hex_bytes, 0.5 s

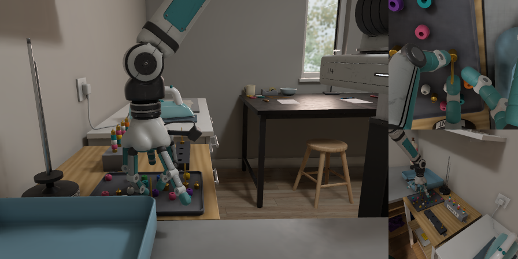R -96 262 570, 0 100 0, -92 0 -40, 21, tips 0 -19 146, 110 -35 132, 11 15 146, -10 15 147, -111 -36 131. Base. Camera 313, 0 24 97, 100 2 0

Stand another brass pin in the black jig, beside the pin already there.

7FC7FF93D800800800EE380082A7FF8008008007E27C98018347C97F8800800800800800800
